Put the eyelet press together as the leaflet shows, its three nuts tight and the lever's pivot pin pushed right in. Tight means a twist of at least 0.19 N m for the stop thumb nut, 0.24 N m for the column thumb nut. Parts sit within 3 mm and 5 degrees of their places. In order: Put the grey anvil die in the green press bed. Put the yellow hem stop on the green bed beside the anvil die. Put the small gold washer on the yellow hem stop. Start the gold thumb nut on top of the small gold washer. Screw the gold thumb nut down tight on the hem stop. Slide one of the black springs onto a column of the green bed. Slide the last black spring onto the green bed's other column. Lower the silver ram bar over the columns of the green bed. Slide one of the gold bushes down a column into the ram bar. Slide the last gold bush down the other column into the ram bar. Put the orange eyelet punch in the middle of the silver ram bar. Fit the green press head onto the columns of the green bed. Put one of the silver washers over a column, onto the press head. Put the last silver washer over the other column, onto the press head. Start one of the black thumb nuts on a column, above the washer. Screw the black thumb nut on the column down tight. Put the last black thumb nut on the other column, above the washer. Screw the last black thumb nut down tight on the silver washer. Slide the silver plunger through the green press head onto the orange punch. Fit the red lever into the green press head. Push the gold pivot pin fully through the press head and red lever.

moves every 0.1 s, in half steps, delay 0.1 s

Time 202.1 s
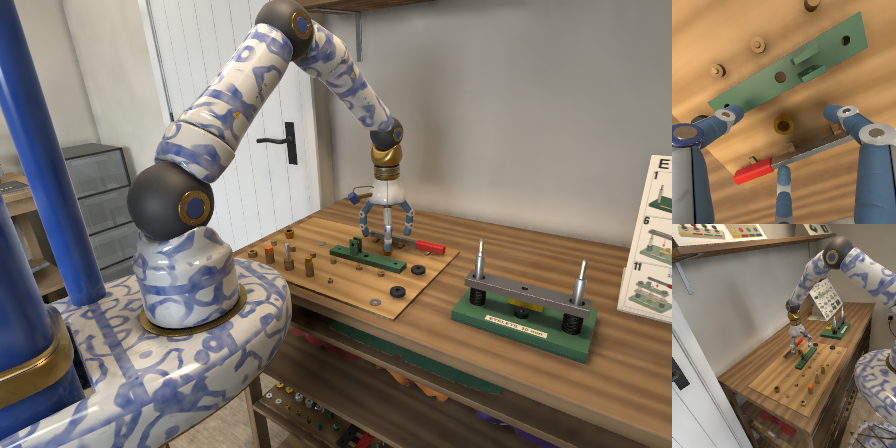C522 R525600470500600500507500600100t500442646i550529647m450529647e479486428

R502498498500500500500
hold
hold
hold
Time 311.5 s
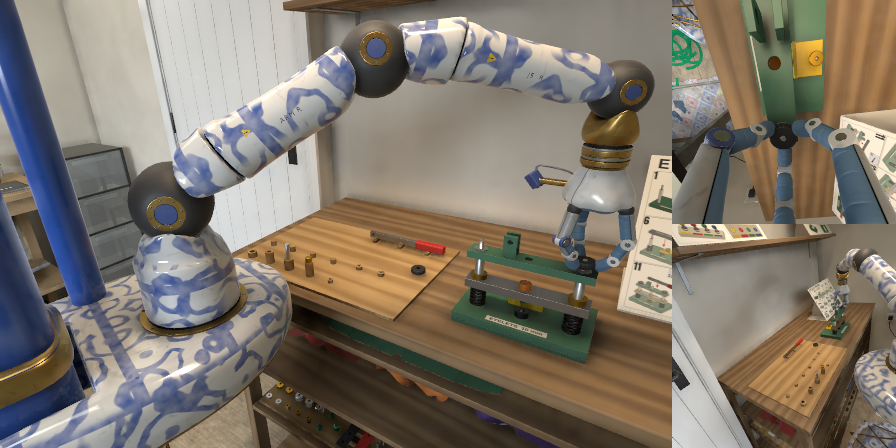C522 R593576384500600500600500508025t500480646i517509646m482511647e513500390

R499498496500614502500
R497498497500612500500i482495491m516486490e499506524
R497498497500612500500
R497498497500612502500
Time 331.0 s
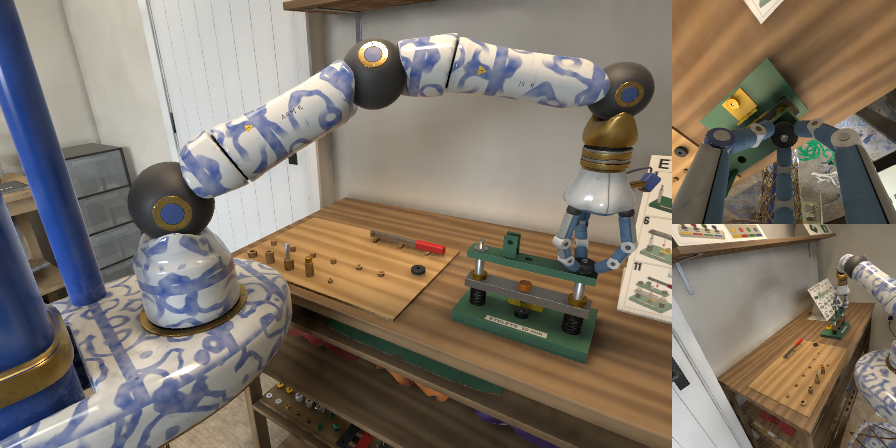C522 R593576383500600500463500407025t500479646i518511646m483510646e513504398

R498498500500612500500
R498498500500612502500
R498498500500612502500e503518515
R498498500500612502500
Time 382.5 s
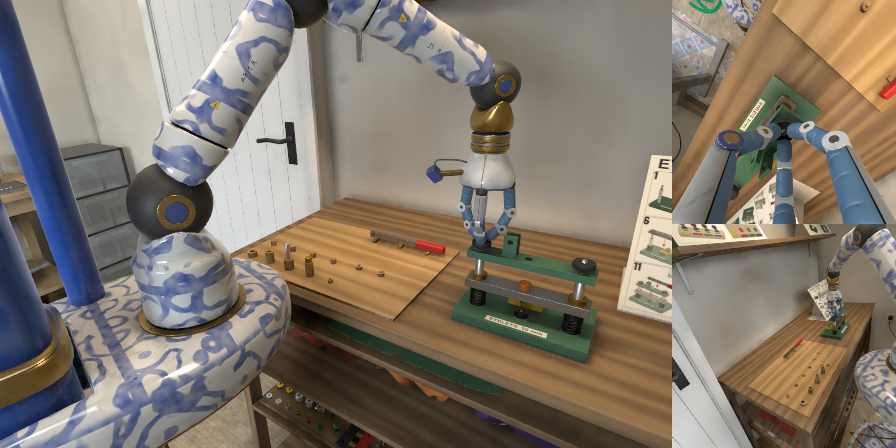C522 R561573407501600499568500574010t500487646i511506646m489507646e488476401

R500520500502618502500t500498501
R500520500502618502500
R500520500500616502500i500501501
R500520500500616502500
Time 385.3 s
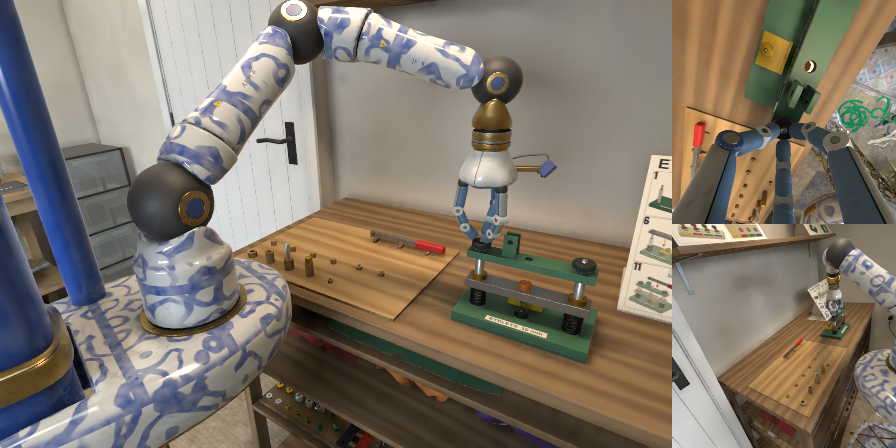C522 R561572407500600500433500426012t500486647i512507646m487507647e484487424

hold
hold
Rt500497500i502501501m498502500
Rt500491500i507504500m493504500
Rt500487500i512507500m488507500
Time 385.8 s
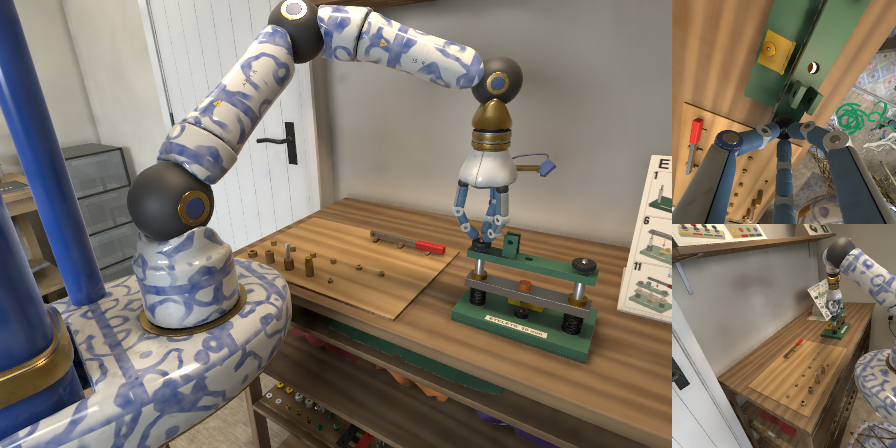C522 R561572407500600500433500426017t500483647i514508647m486508647e484487424

hold
hold
Rt500498500
R500502500
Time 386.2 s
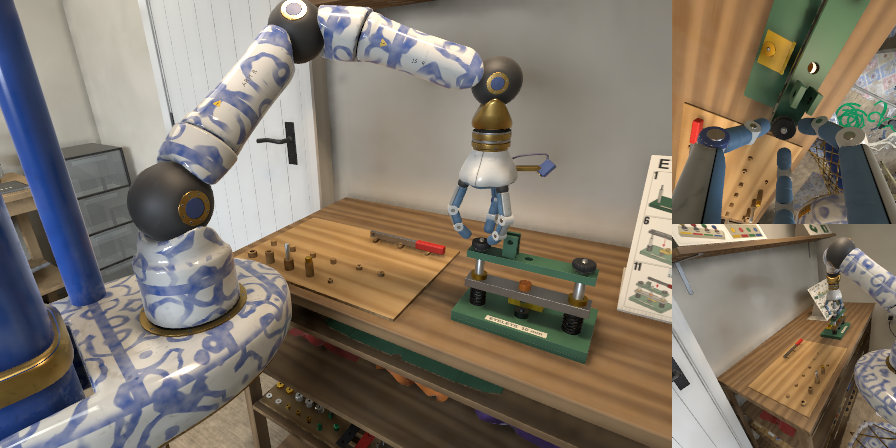C522 R561572407500600500433500426038t500473647i524514646m477514647e484487424

R500510500
R500516500
R498518498
R498518500
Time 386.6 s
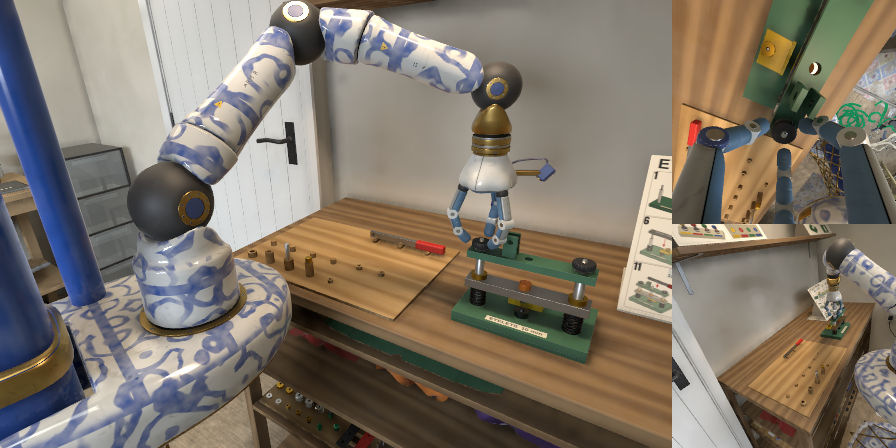C522 R561575407500600500433500426039t500473647i524514646m476514647e485487424

R500512500
hold
hold
hold
Rt500505500i496498500m504497500
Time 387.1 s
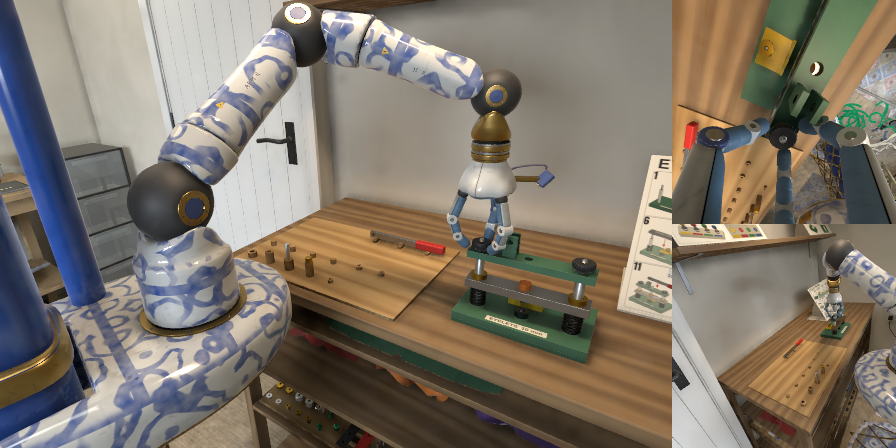C522 R561577407500600500433500426039t500473647i524514646m476514647e485488424

hold
Rt500505500i496498500m505497500
Ri496498500m505497500
Rt500500499i496498500m505497500
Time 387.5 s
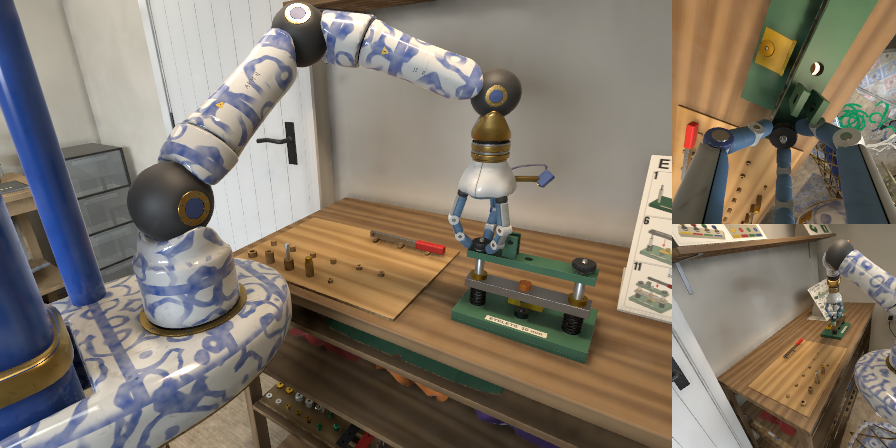C522 R561577407500600500433500426030t500477647i520512646m480511647e485488424

Ri496498500m500500499
Rt500506498i494496498m508496497
Rt500519492i480488488m522487487
Rt500524489i474485482m529483481
hold
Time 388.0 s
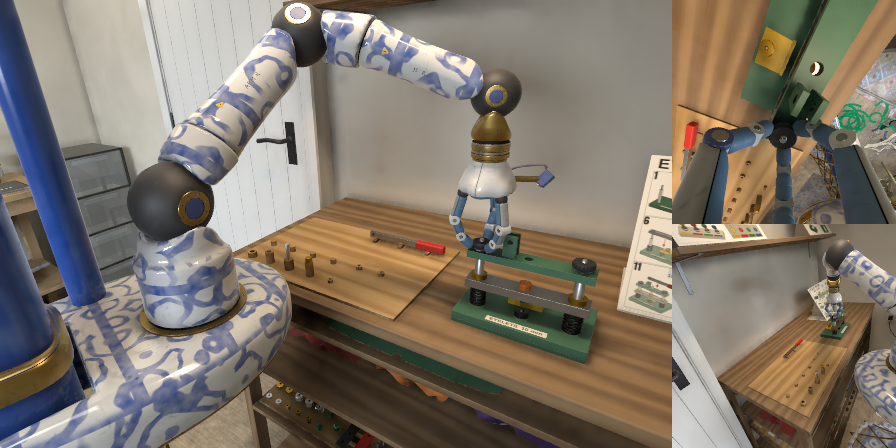C522 R561577407500600500433500426025t500479646i517509646m482510647e485488424

Rt500525487i472484480m532482478
Rt500527484i469483476m535480473
Rt500530482i466481472m537479469
hold
Ri466481473
Rt500529483
R498498500500508500500
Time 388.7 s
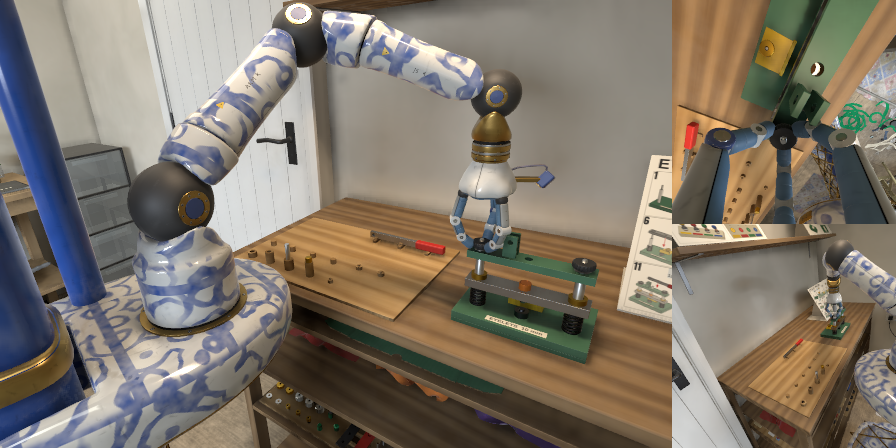C522 R561577407500600500433500426023t500480646i516509645m483510646e486488424

R498498500500524500500
R498498500500536500500e497512514
R500498500500538500500t500524487i469487480m530480478
R500498500500538500500t500521489i472491483m525481482
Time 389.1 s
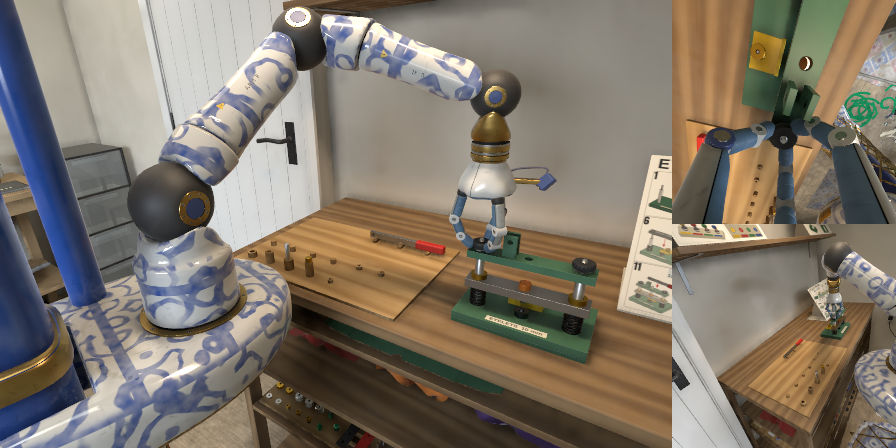C522 R561577407500600501420501440023t500480646i519506645m485512646e485490426

R500498498500540500500t500523487i467490479m526477479
R500498498500540500500t500526485i464489475m529475475
R500498498500538500500t500529483i461487471m532474471
R500498498500540500500i461488471m532473471
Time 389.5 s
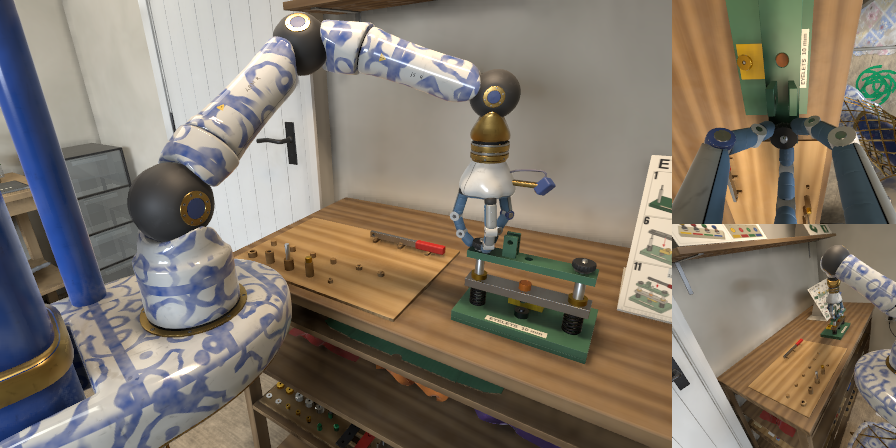C522 R561577407501600501406501466023t500480646i519506646m485512646e485492428

R500498498500540502500
R500498498500534502500t500528483i460489472m531472471
R500498498500524500500
R498498498500516500500i460490471m531470470
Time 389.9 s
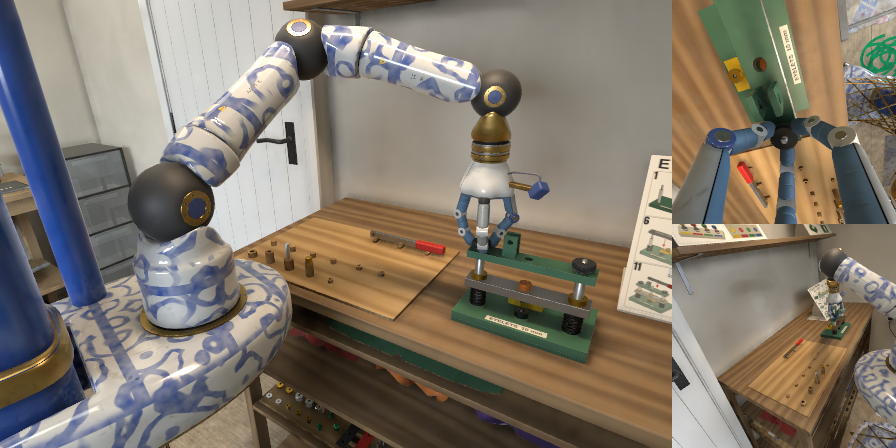C522 R561577407500600500400500491023t500481645i519506645m486513646e485494429

R498498498500514500500
R500498500500514500500i459491471m530470470
R500498500500514500500
R498498498500512500500i459492471m530469470
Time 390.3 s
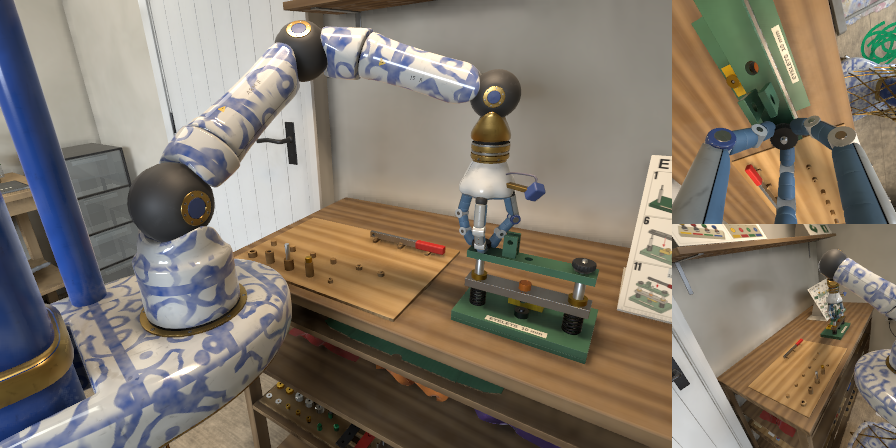C522 R561577407500600500400500502023t500481645i519506645m485513646e485494430

hold
Ri459493471m529468470
hold
R500500500500500500500t501527484i459494472
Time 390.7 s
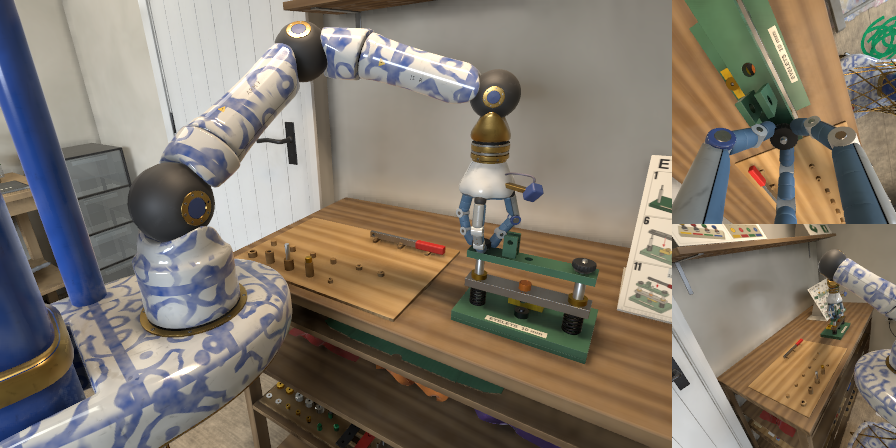C522 R561577407500600500400500504023t500481645i518506645m485513646e485494430

hold
hold
Rt501527484i459495472m529467470
hold
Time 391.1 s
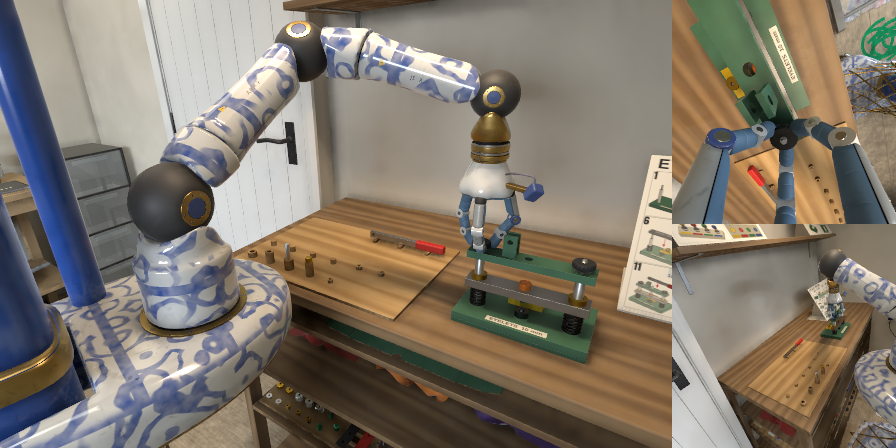C522 R561577407500600500400500503023t500481645i518507645m485512646e485494430

Rt501523488i464495478m526472476
Rt500509496i487496494m512490493
Rt500499500i500499500m501500500
Rt500499500i501500500m500501500
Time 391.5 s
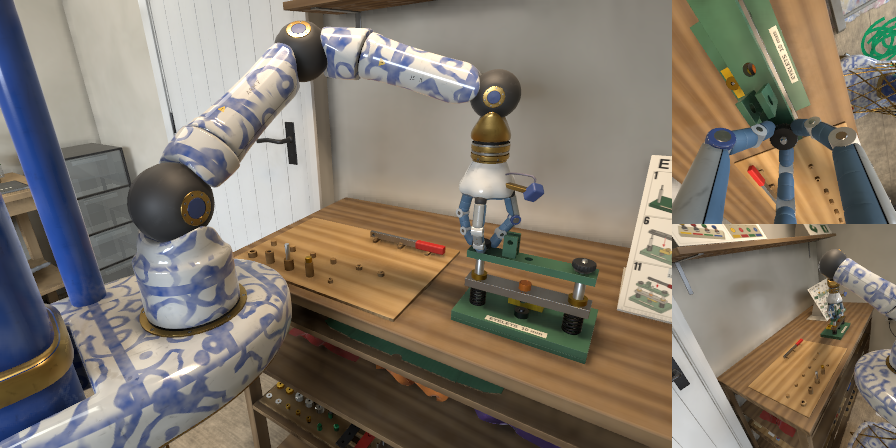C522 R561577407500600501400500503025t500480646i520507646m484514646e485494430

Rt500499500i501501500m499500500
Rt500498500i501502500m498500500
Rt500497500i502503500m496501500
Rt500497499m496501499
Rt500499500
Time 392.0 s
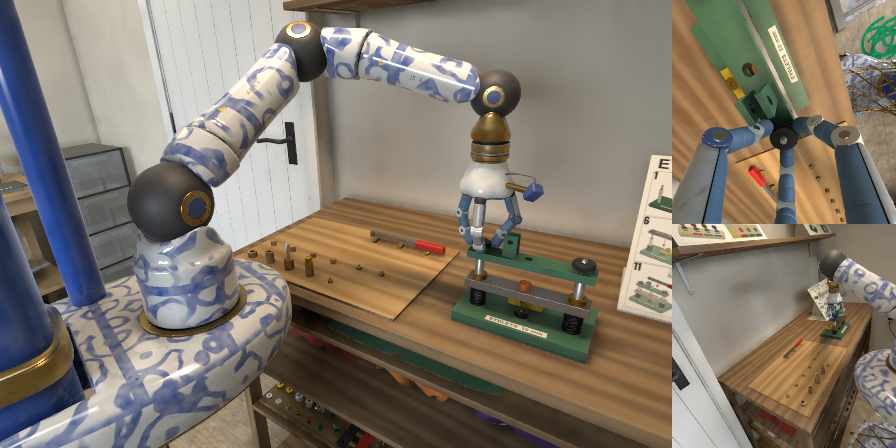C522 R561577407500600500400500504031t500477646i522508646m482515647e485494430

Rt500499500i501502500m497500500
Rt500498501i501503501m498499501
R500498500m498498501
R500496500i500502500
R500482500
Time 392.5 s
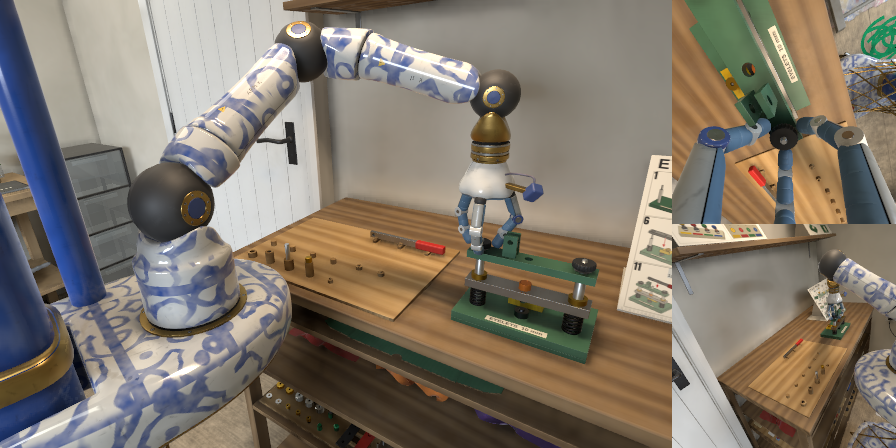C522 R561577407500600500400500504037t500474646i523512647m477514647e485494430

R498466500i500501500
R482454506500492500500
R465448519500484500500
R440472532500472500500
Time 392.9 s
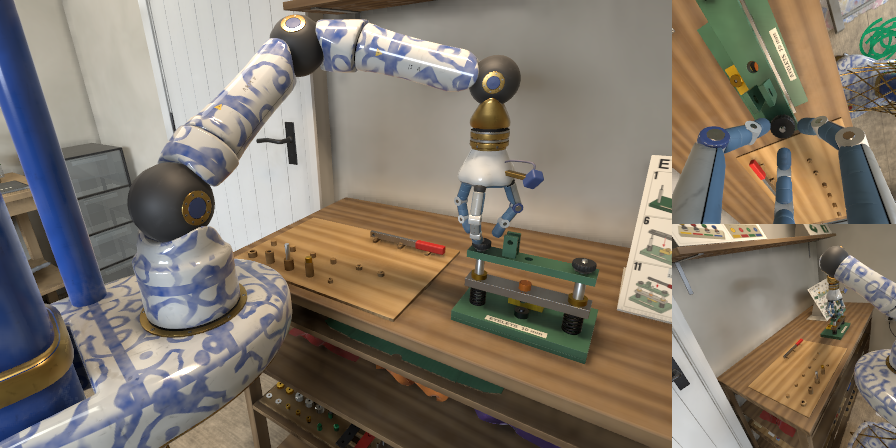C522 R559570408501600500400501502037t500474646i523513646m477514647e482491429

R419504542500462500500
R410518546498458502500
R408520548498458502500e421472507
R408520548500458502500e422472501
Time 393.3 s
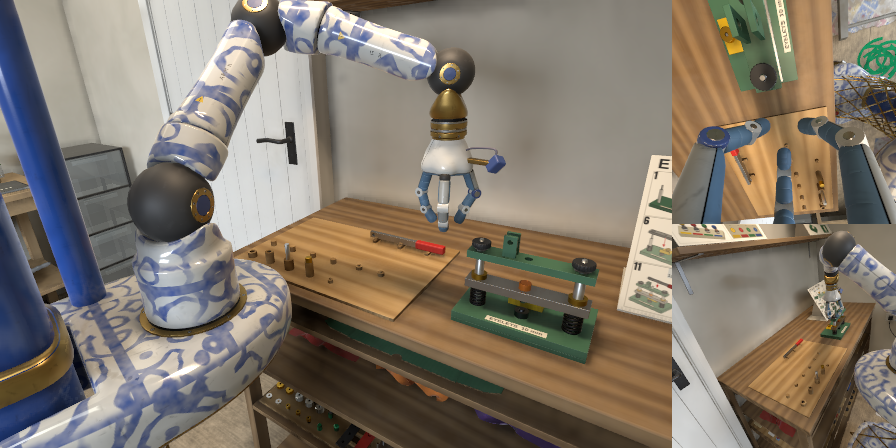C522 R543569416501600500403501476037t500474646i523513647m477513647e466482431

R410518548500456502500
R410518546500456502500
R410520546500458502500
R410520548500458502500
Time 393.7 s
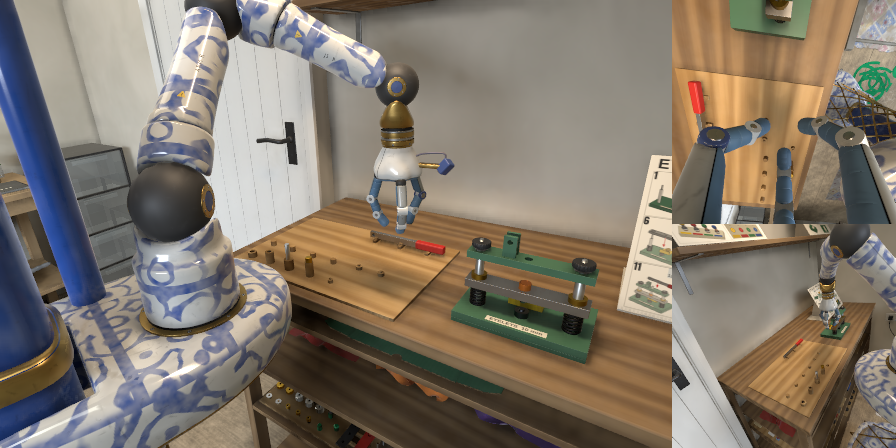C522 R521574428501600500418501442037t500474646i523513647m477513647e445474428

R408520548500458502500
R408518548500458500500
R410518546500458500500
R410520546500458502500
